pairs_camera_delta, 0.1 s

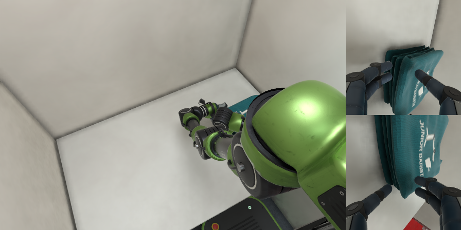R 322 89 1168, 69 12 72, 59 -68 -45, 41, tips 0 -29 146, 12 28 147, -12 28 147. L 263 -9 1240, 69 12 72, 58 -68 -45, 40, tips 0 29 145, 12 -28 146, -12 -28 146. Base. Camera 1107, -4 -58 -82

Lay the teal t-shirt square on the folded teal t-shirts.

R: position x=-18 y=+5 z=-8 rotation rx=-0.1 ry=+0.0 rz=+0.1 grip=-1 thumb thumb_x=+0 thumb_y=-1 thumb_z=+0 index index_x=+0 index_y=+0 index_z=+0 middle middle_x=+0 middle_y=+0 middle_z=+0 | L: position x=-18 y=+5 z=-8 rotation rx=+0.0 ry=+0.0 rz=+0.0 grip=-1 thumb thumb_x=+0 thumb_y=+0 thumb_z=+0 index index_x=+0 index_y=+0 index_z=+0 middle middle_x=+0 middle_y=-1 middle_z=+0 | base forward=+0 left=+0 turn_left=+0.0
